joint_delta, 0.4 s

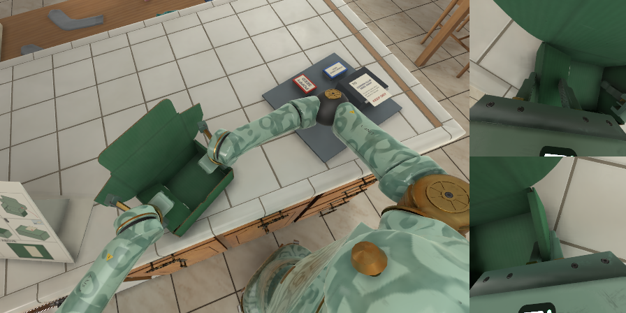R joints 81 27 -82 102 85 -103 102, 543 -83 943, 41 3 -91, 7 -100 0, 9. L joints 99 42 -95 115 91 -84 105, 521 131 998, 43 -14 -89, 0 -99 16, 45. Torso joints 321. Base. Camera 236 65 1648, 33 -27 -91, -71 -71 -5

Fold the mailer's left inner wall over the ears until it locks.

R497500498504488502503499 L494442452467483437571493
